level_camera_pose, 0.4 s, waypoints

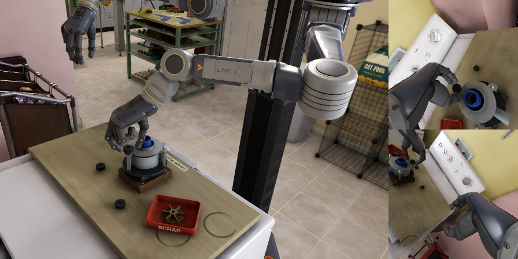R -312 294 922, 0 100 0, -30 0 -96, 46, tips 15 17 124, 23 77 125, 6 77 125, -10 40 66, -22 39 59. L -131 418 641, 0 100 0, 98 0 19, 28, tips 15 -25 124, 23 -68 126, 7 -68 126, -10 -41 62, -21 -39 56. Base. Camera 567, 4 49 87, 100 -7 0
R422573481500600500470500404046t500500500i500500500m500500500r500500500l500500500 L467605410500600500598500519028t500500500i500500500m500500500r500500500l500500500 B500500500

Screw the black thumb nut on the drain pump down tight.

Rm500501500 L467605410500600500554500584028t499501500r500500504l500500503
